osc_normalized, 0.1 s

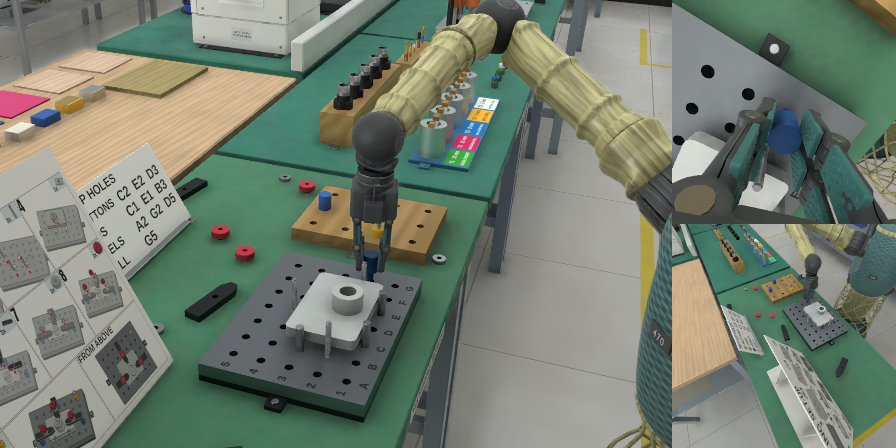R 598 -297 87, -1 -1 -100, -98 21 0, 25. Base. Camera 842 889 815, -13 -87 -48, -99 13 3

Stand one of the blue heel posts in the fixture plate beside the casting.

[-0.002, -0.004, -0.009, 0.000, 0.000, 0.000, 0.65, 0.000, 0.000, 0.000]
